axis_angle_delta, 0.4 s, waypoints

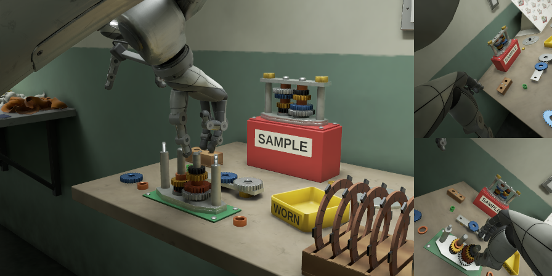R 521 156 112, 0 -1 -100, 92 38 -1, 34, tips 14 26 134, 26 76 136, 7 76 136, -11 44 71. L 500 480 189, 0 0 -100, -100 0 0, 104, tips 9 10 133, 25 -112 135, 6 -113 135, -11 -113 131. Camera 236 -559 303, 38 90 -23, 92 -39 -1

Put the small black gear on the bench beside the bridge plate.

right position: -0.1 -0.1 -3.2; rotation: 0.97 -0.17 0.17 0.3; gripper: 2.5; thumb: 0.1 0.6 0.0; index: 0.0 -0.6 0.0; middle: 0.0 -0.6 0.0; ring: 0.0 0.0 0.0
left position: 0.0 -0.1 0.0; rotation: 0.50 -0.85 -0.17 0.1
